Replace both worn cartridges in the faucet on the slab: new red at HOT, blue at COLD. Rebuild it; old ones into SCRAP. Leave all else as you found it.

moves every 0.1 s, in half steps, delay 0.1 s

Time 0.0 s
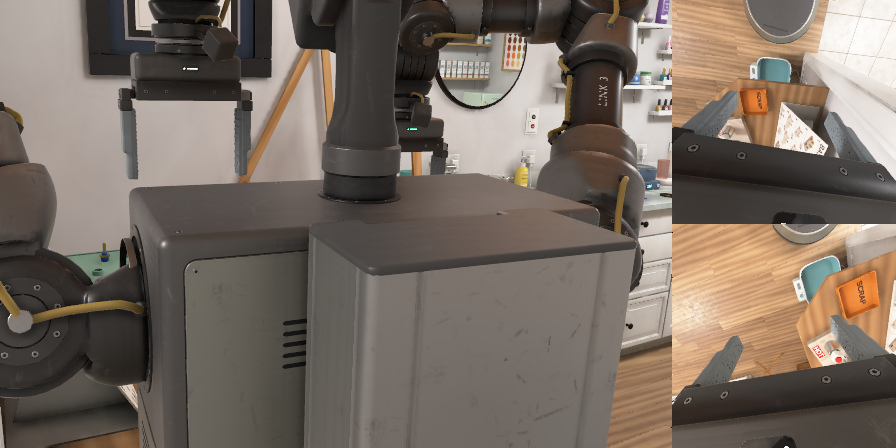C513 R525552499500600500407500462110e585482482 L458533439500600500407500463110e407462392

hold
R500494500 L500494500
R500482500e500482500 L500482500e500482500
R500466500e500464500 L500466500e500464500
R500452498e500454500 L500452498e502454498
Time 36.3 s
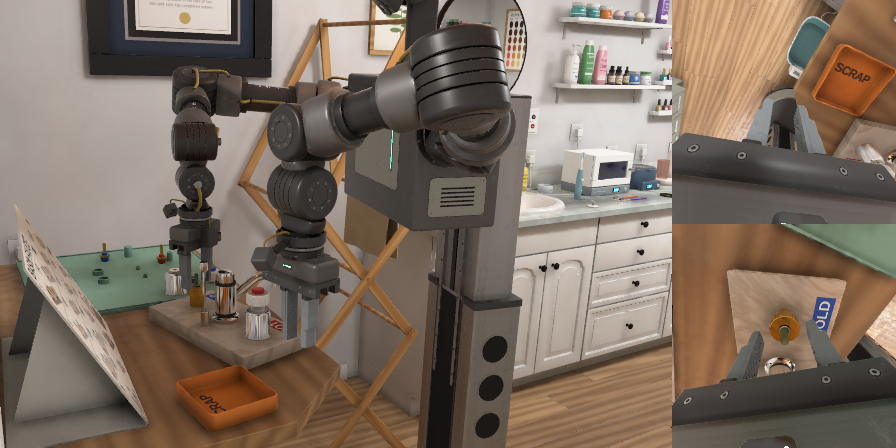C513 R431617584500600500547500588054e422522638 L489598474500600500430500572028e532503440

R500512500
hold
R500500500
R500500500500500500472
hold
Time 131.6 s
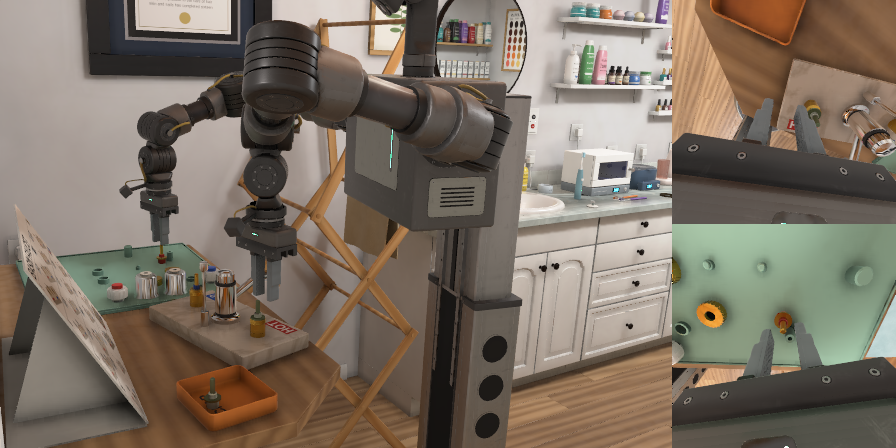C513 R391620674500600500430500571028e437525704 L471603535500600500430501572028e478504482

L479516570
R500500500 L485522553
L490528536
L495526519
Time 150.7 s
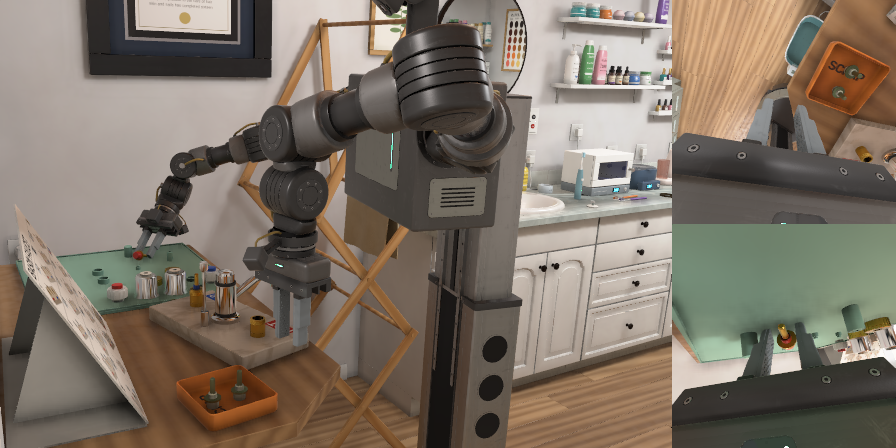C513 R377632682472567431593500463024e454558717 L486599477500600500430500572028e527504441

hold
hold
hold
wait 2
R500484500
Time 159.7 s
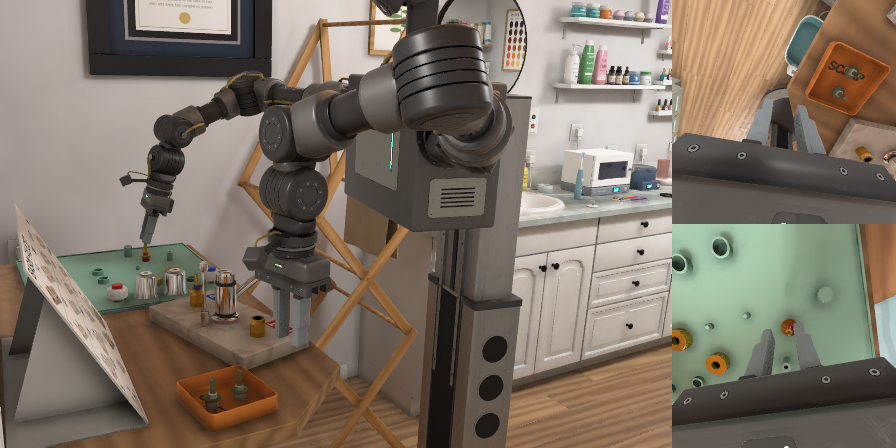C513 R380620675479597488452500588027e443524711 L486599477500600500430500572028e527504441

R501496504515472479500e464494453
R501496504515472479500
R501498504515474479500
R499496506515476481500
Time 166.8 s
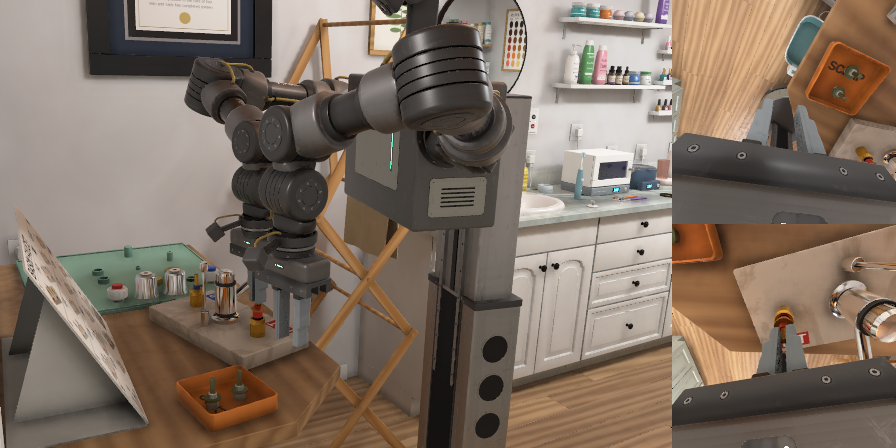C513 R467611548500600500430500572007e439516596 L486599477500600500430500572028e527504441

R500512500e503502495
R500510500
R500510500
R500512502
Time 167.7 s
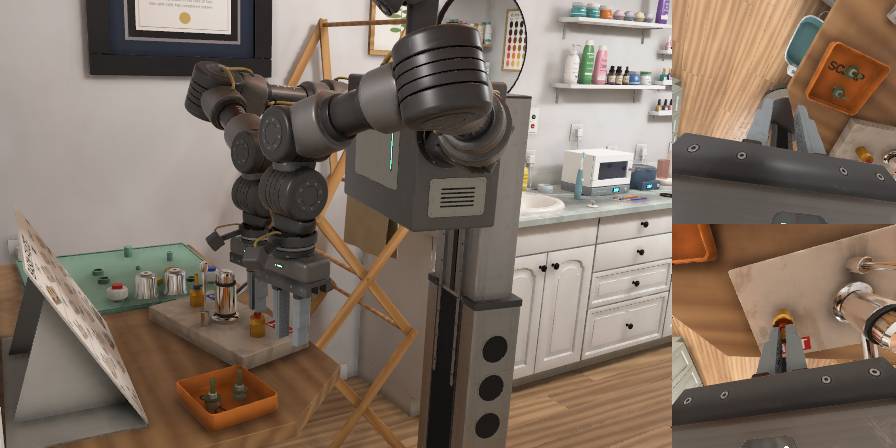C513 R467615548500600500430500572007e440518595 L486599477500600500430500572028e527504441

hold
hold
hold
R500492500
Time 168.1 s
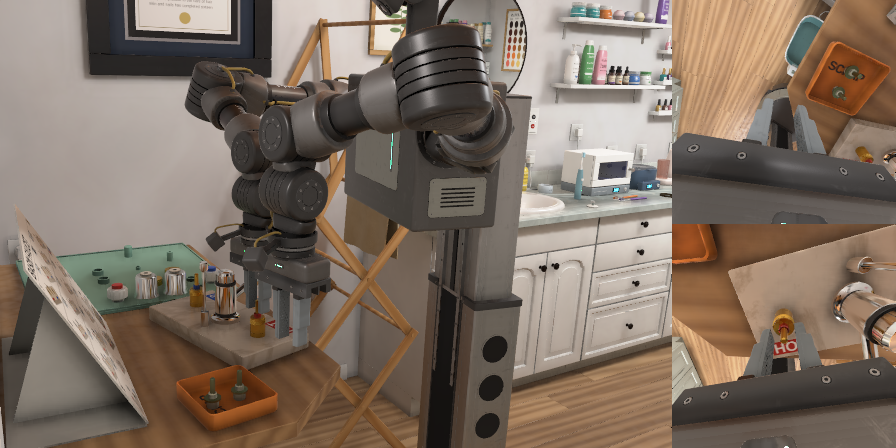C513 R467615548500600500430500572028e440518595 L486599477500600500430500572028e527504441

R500468502500492500500
R499442506500484500500
R489428520500482500500
R476428538500482500500
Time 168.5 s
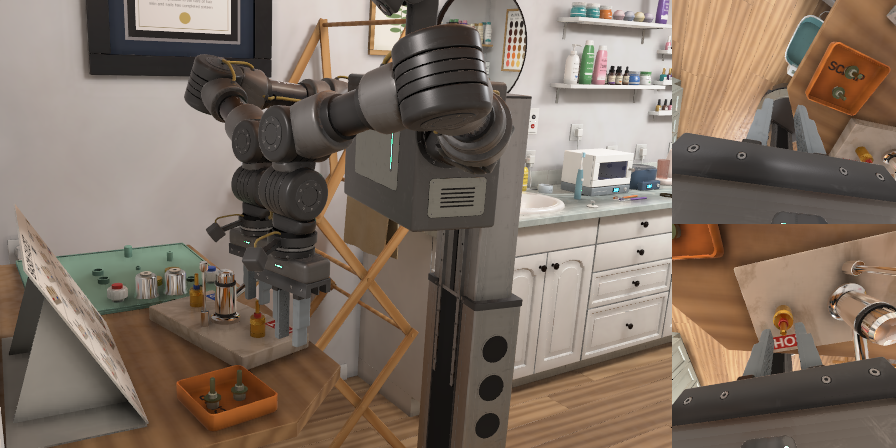C513 R467609548500600500426500568028e440513596 L486599477500600500430500572028e527504441

R460448565500482500500
R447474586500482500500
R441490597500480500500
R441498597502480500505e464484599
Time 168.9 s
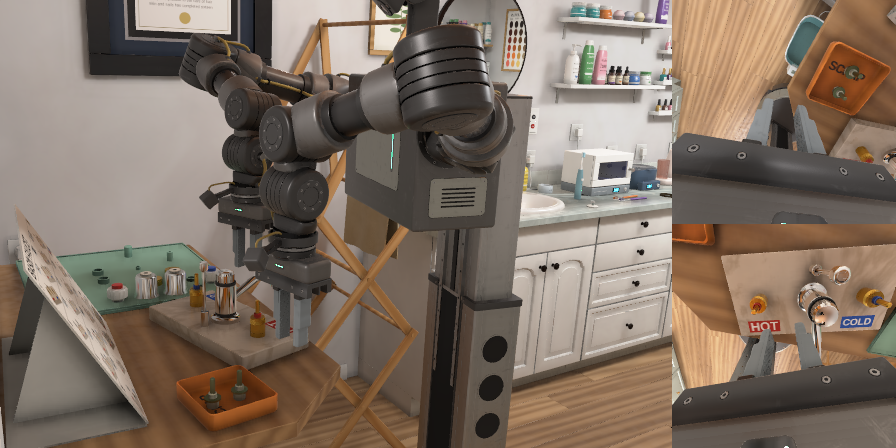C513 R457598563500600499417500556028e431503616 L486599477500600500430500572028e527504441

R441502597502482500500
R441506595500482500504
R443512595500482500500
R443516597502482500505
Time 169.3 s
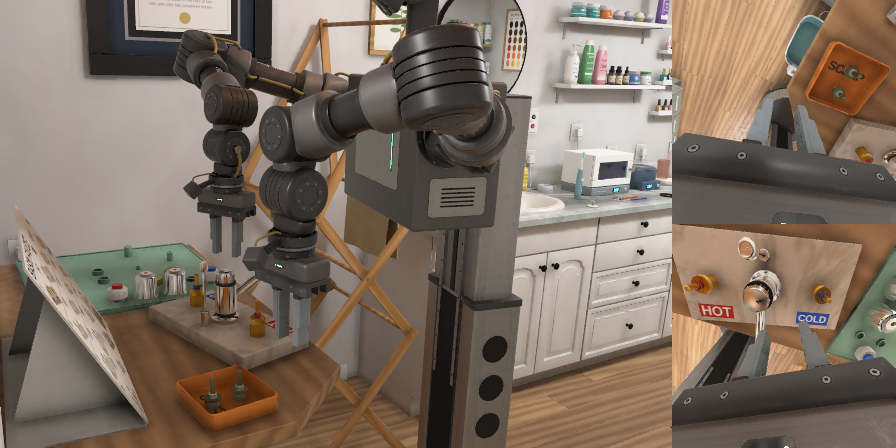C513 R445598583500600499410500543037e425503638 L486599477500600500430500572028e527504441

R443520595502482500500
R443524595500480500504e496514598
R443528595500480500500e500516599
R443528593500482500505e506518594
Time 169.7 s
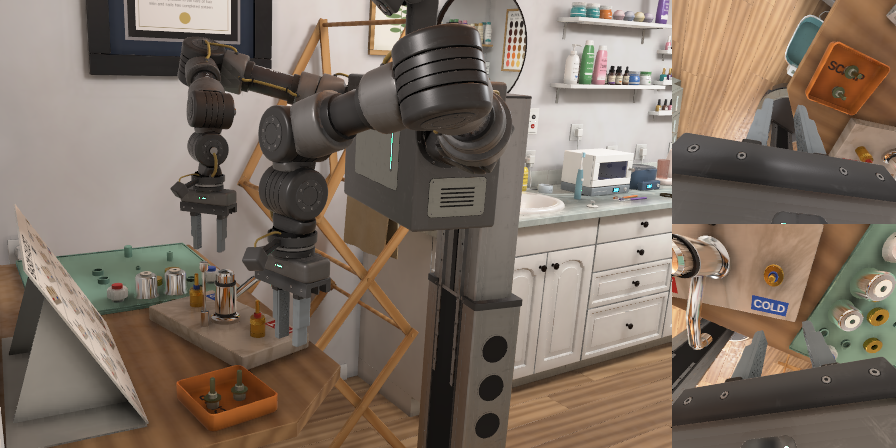C513 R433603603500600500405500530046e424506659 L486599477500600500430500572028e527504441

R443530595500482500500
R443530593500482502503
R444530590500482502500
R443530593500480500500
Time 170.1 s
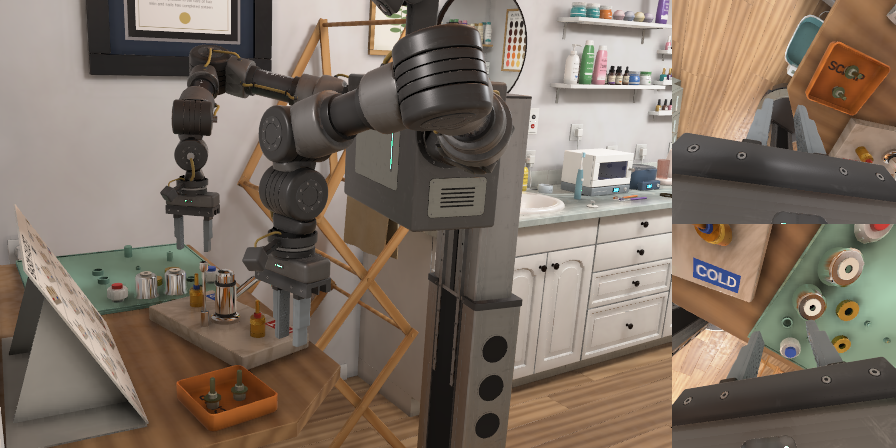C513 R422608620500600499402500519054e426510674 L486599477500600500430500572028e527504441

R444530590500480500500
R447530586500482502500e520530561
R454530577502482502500e516532546
R464534563502482502500e512526533
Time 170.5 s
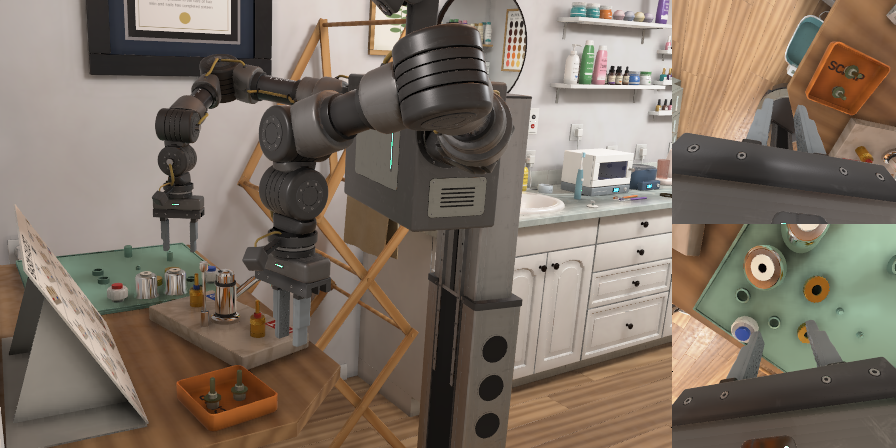C513 R409616641500600499400500504054e431517691 L486599477500600500430500572028e527504441

R473538543500480500500
R484536525500482500500
R492522512e501522506
Re501510504
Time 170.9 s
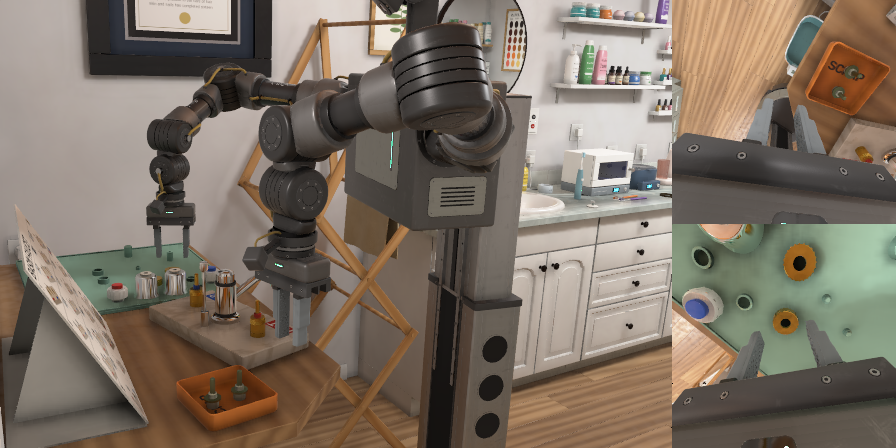C513 R404623650500600500400500491054e431522694 L486599477500600500430500572028e527504441

hold
hold
hold
R500502500
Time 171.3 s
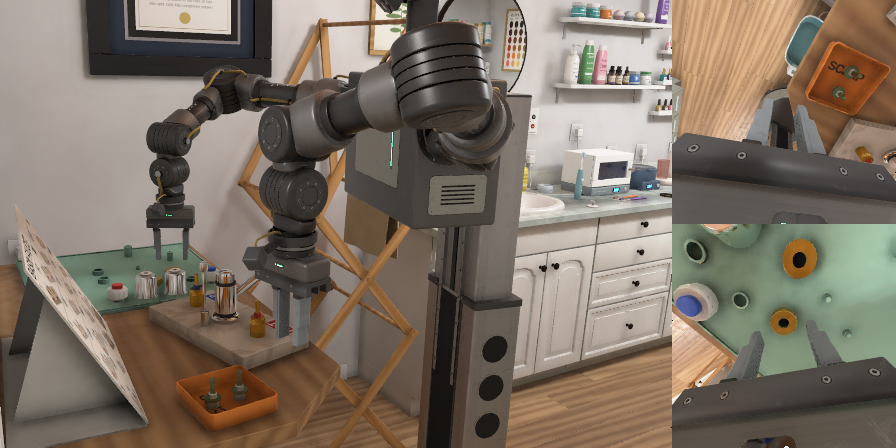C513 R404624650500600500400500491054e431522694 L486599477500600500430500572028e527503441

R500516500
R500530500
R500534498500498500500e497532496
R500534498e498538500
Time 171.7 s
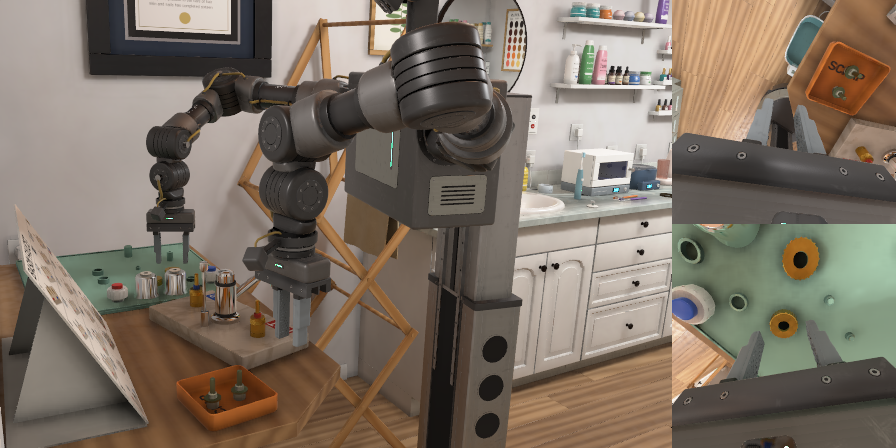C513 R404628650500600500400500491054e431526693 L486599477500600500430500572028e527504441

R500526500
R500518500
R502510500
hold
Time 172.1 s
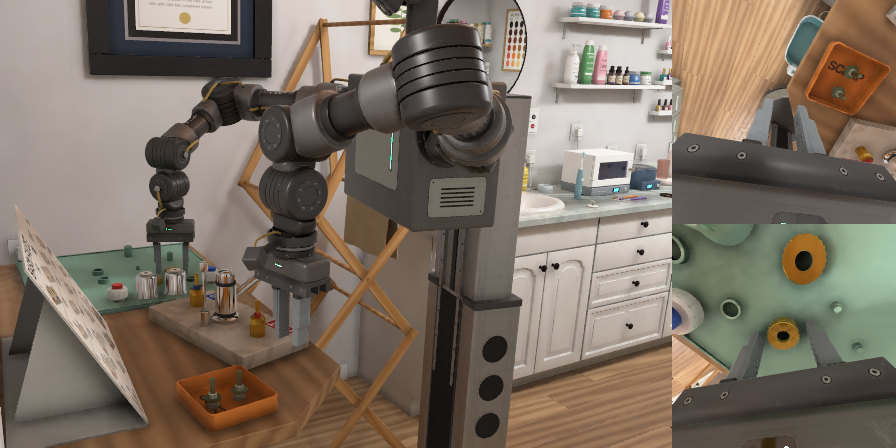C513 R404633650500600500401500490054e431530693 L486599477500600500430500572028e527504441

hold
R500500500500500500472
hold
hold
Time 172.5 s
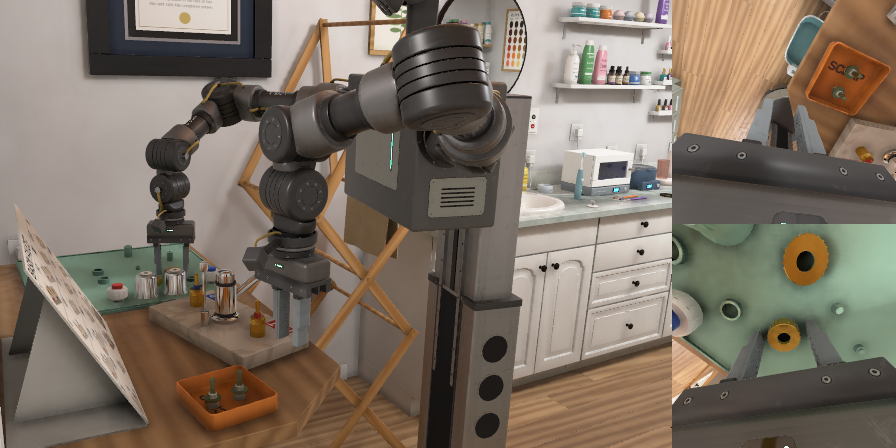C513 R404633650500600500401500490043e431530693 L486599477500600500430500572028e527504441

hold
hold
hold
R500480500500492500500
R502460498500482500500
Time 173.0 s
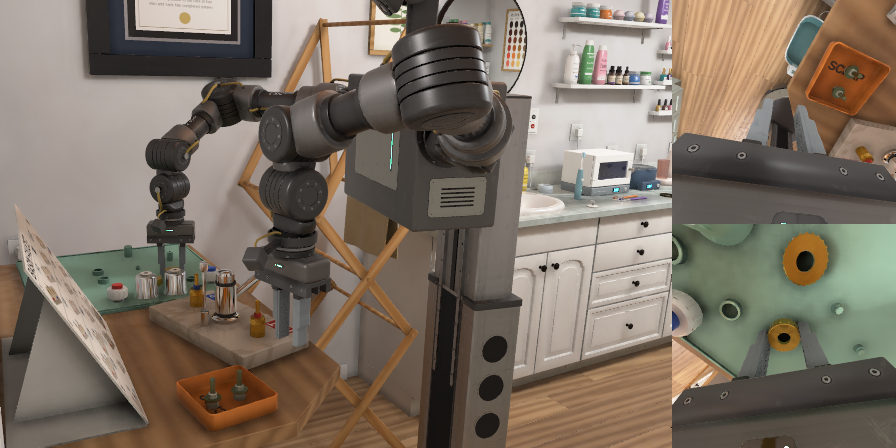C513 R404633650500600500401500489036e431529693 L486599477500600500430500572028e527504441

R508444488500476500500
R518440475500476500500
R530442450500478500500
R543448428500478500500
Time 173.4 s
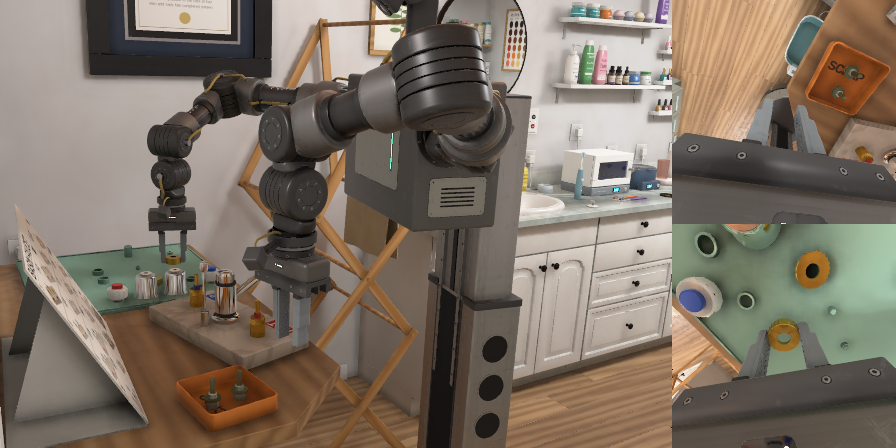C513 R406621646500600500404499473036e431522693 L486599477500600500430500572028e527504441

R551454414500476500500
R556460410500476498500
R557464407500476498500e477470423
R558468409502476500500
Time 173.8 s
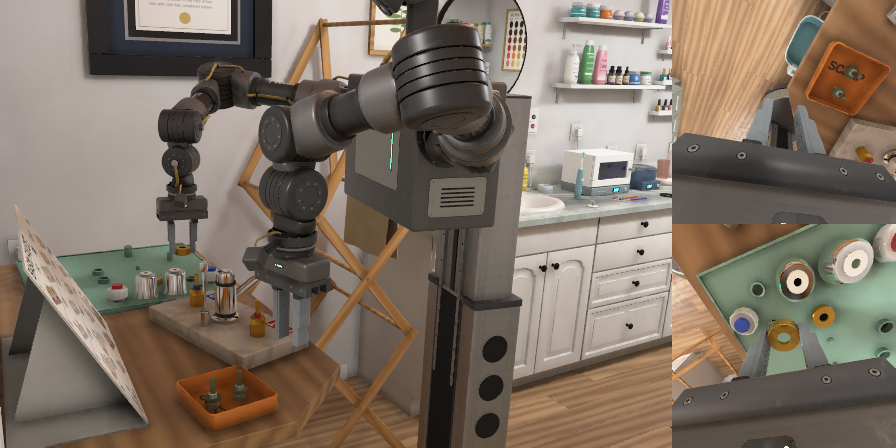C513 R417612628500600500410500457036e426516680 L486599477500600500430500572028e527504441

R557468407500476500500
R557468407500478498500
R557468407500478498500
R557468407500478500500
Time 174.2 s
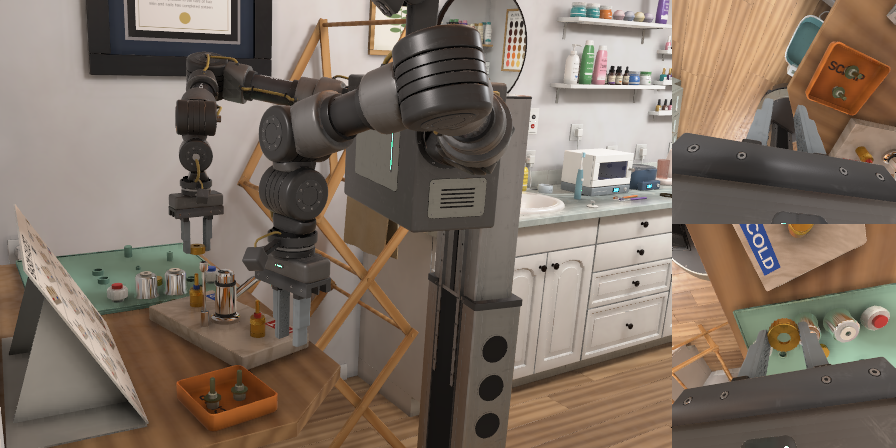C513 R429606609500600500418500443036e423511661 L486599477500600500430500572028e527504441

R557468407500476500500
R557470407500476500500e507474395
R557474405498476500500e513474396
R559480405498478498500e519482395
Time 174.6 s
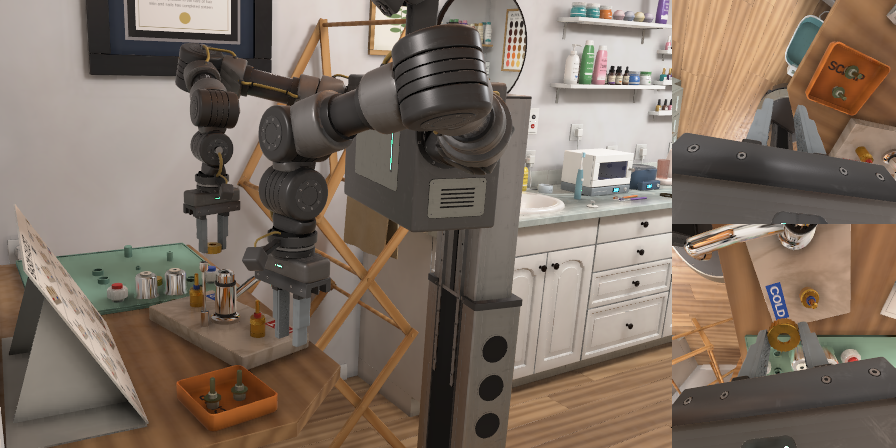C513 R440600592499600501428500431036e423507645 L486599477500600500430500572028e527504441

R557486407500478500500e523488397
R559490403500476500500e531490393
R559496403500476500500
R559502405500478500500
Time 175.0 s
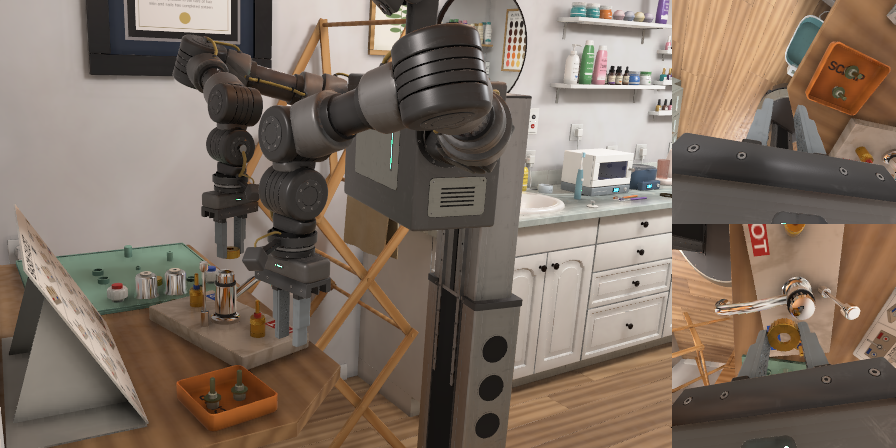C513 R454597569500600500442500418036e431504617 L486599477500600500430500572028e527504441

R556510411498478500500
R548520423498476500500
R535532443498476500500
R522540464498476500500
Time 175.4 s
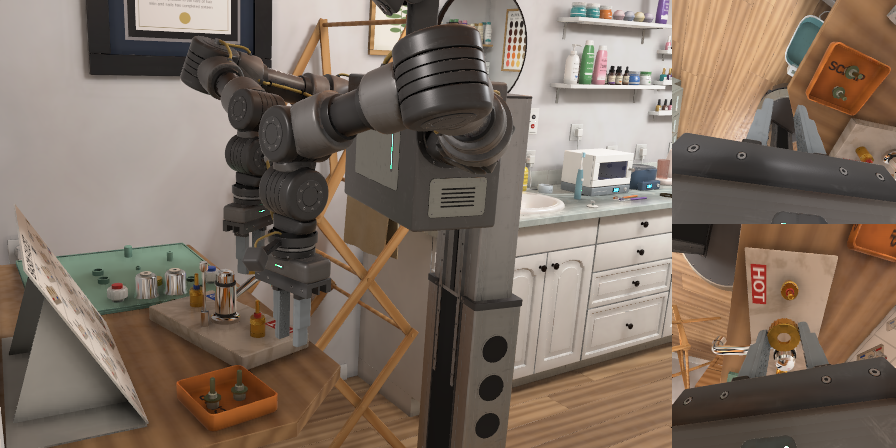C513 R465600551500600500457500410036e439508599 L486599477500600500430500572028e527504441

R511540482500478500500
R503532493500480500500
R500518500500486500500
hold
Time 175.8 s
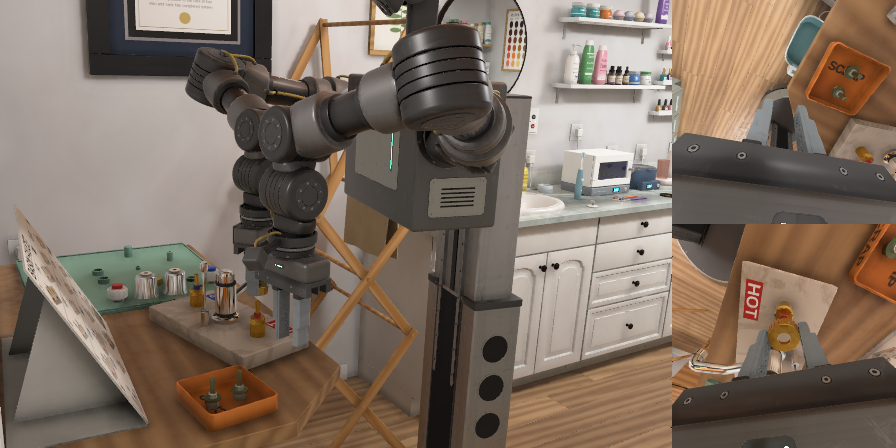C513 R467607548500600500470500405036e440512596 L486599477500600500430500572028e527504441

R500500502
hold
R500502500
R500516500
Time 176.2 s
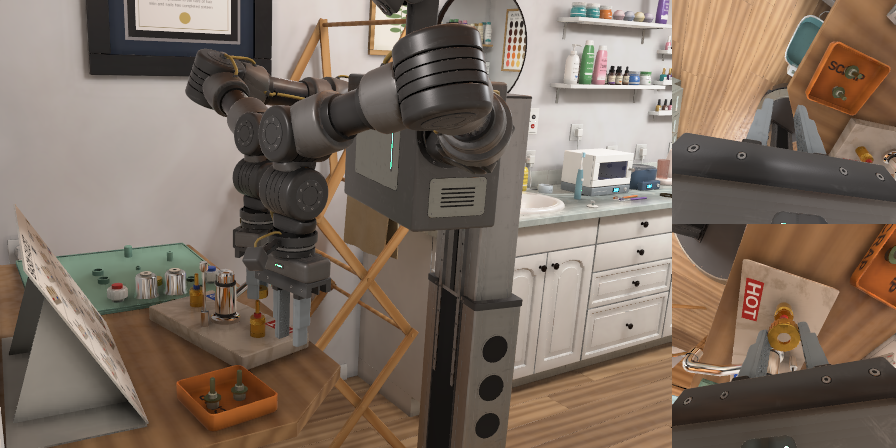C513 R467608548499600500472500404036e440512596 L486599477500600500430500572028e527504441

R500532500
R500540502
R500538502
R500530500
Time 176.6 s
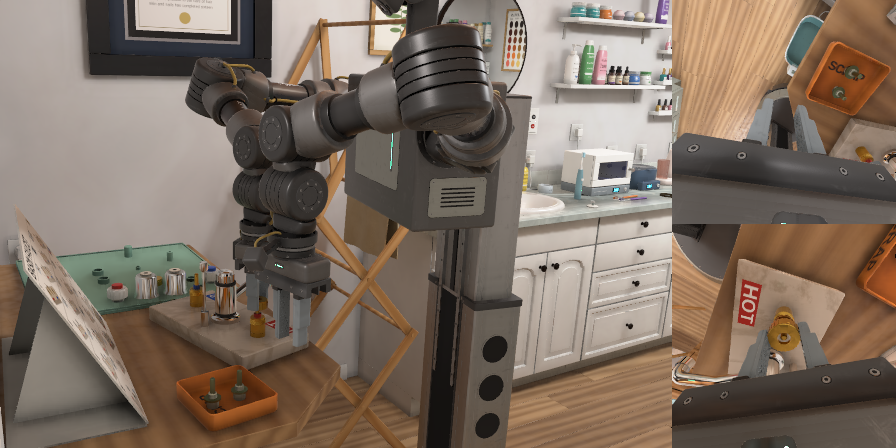C513 R467615548500600501472500404036e440518594 L486599477500600500430500572028e527504441

R500524500
R500518500
R500512502
hold
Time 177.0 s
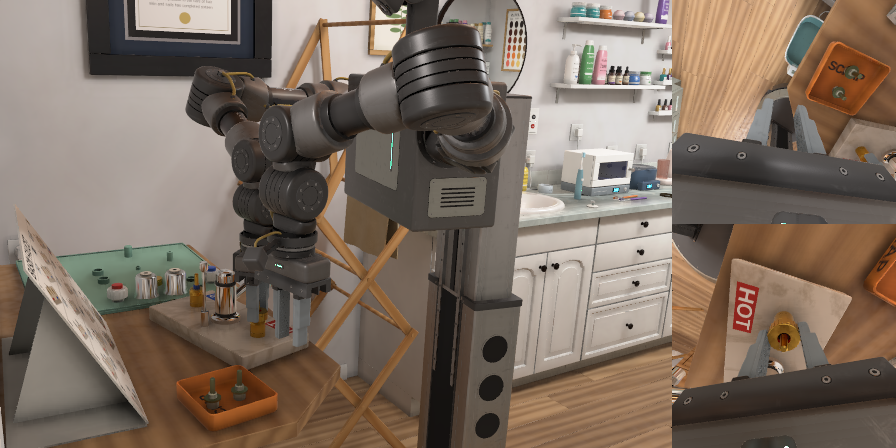C513 R467619548500600500472500404036e440521594 L486599477500600500430500572028e527504441

R500502500
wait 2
R500500500498544500500
R500500500498588500500
R500500500498608500500
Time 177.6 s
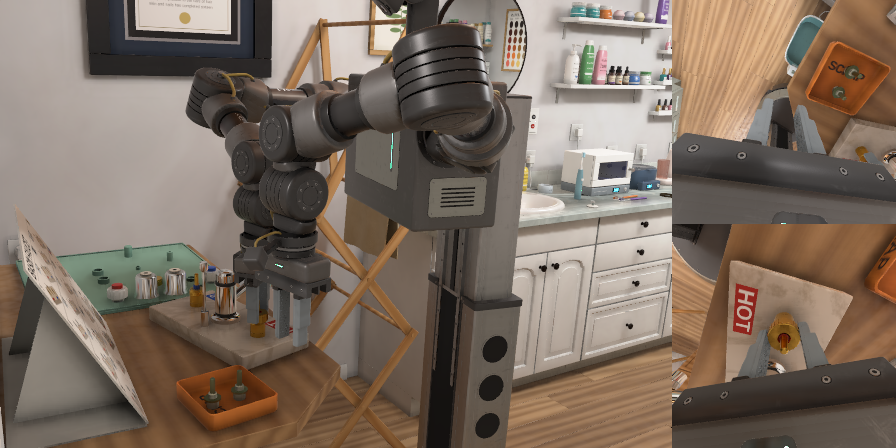C513 R467619548500600500453500412036e439523595 L486599477500600500430500572028e527504441

R500500500498608500500
R500500500498608500500e496508503 Le500500500
R500500500498608500500e500498500 Le500498500
R500500500498610500500e498498502
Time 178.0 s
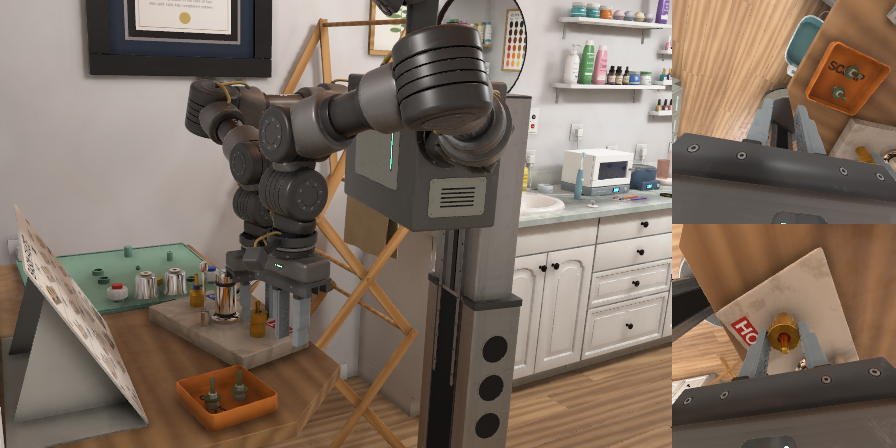C513 R467620548500600500404500471036e439526595 L486599477500600500430500572028e527504441

R500500502500608500500e502498500
R500500502500608500500
R500500502500610500500e502500498 Le498496502
R500500502500610500500e504494497 Le502500502
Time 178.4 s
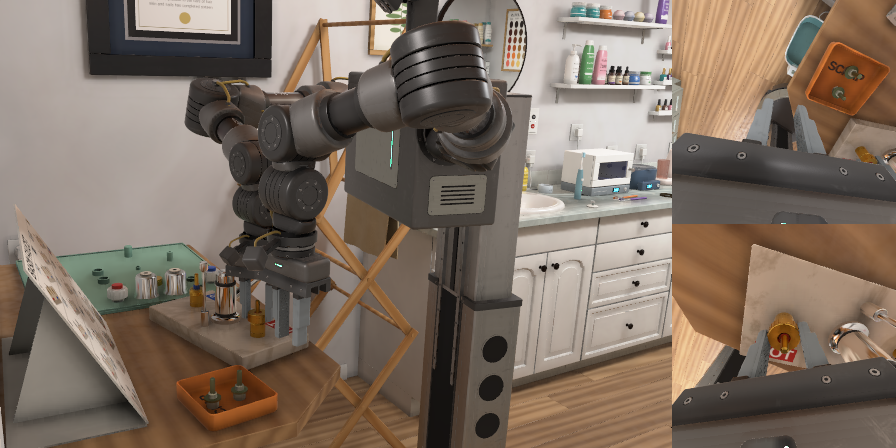C513 R467620548500600500412500548036e438526596 L486599477500600500430500572028e527503441

R500500502500610500500e502498498 Le502498502
R500500500500608500500e502498498 Le502506498
R500500500500608500500
R500500500500608500500e500502500
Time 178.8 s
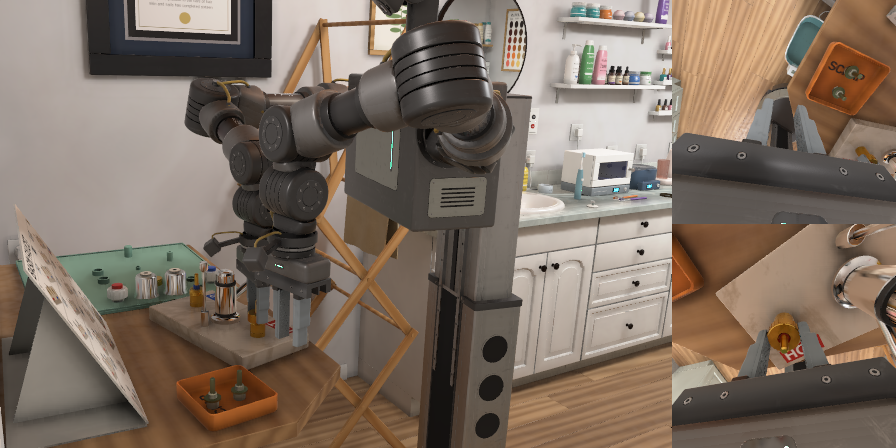C513 R467620548500600500473500596036e439526596 L486599477500600500430500572028e527504441

R500500500500610500500e502496498 Le500502500
R500500500500610500500
R500500500500610500500e500500500
R500500500500610500500e502498498 Le500502500
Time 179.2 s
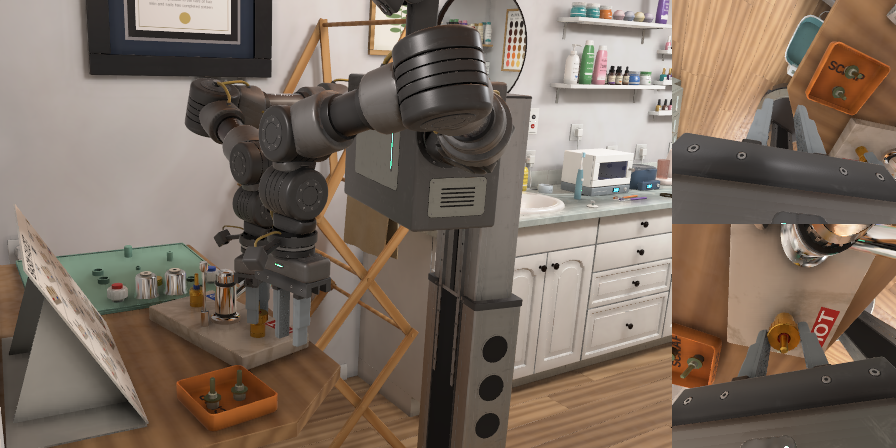C513 R467620548500600500550500587036e439526596 L486599477500600500430500572028e527504441

R500500500500610500500e502494498 Le500500500
R500500500500610500500e498496500
R500500500500610500500
R500500500500610500500e500500500
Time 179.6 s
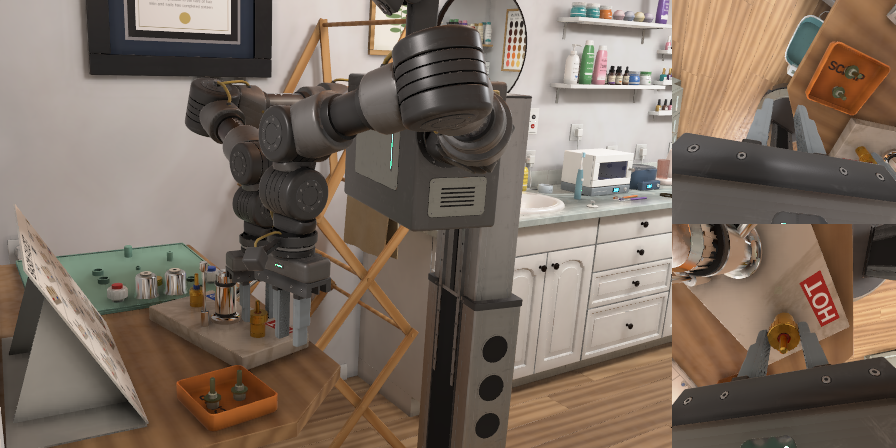C513 R467620548500600500597500525036e439527596 L486599477500600500430500572028e527504441

R500500500500602500500e500496500 Le500502500
R500500500500564500500
R500500500500524500500
hold
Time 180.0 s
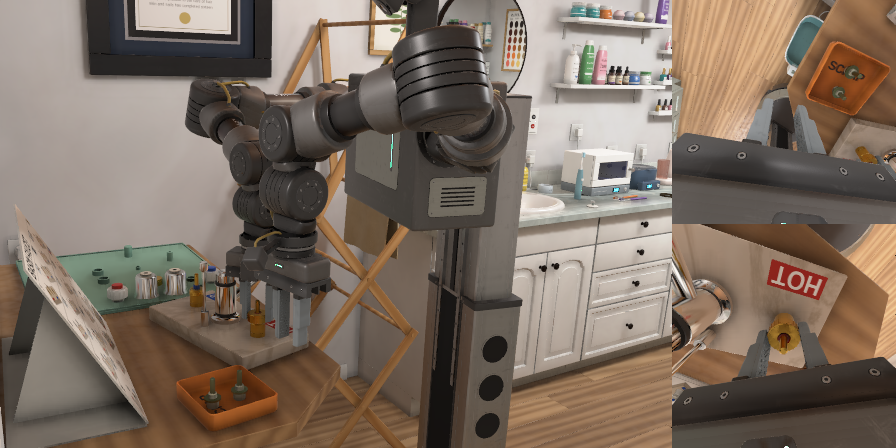C513 R467620548500600500595500469036e439526595 L486599477500600500430500572028e527504441

hold
R500500500500502500510
R500500500500502500509
hold
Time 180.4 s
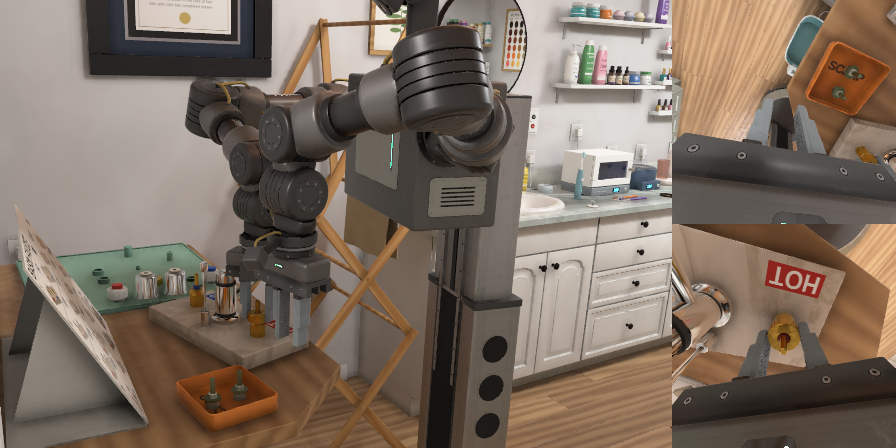C513 R467620548500600500594500467046e439527595 L486599477500600500430500572028e527504441

hold
R500500502500492500500
R500500502500456500500
R500500500500416500500e503476495
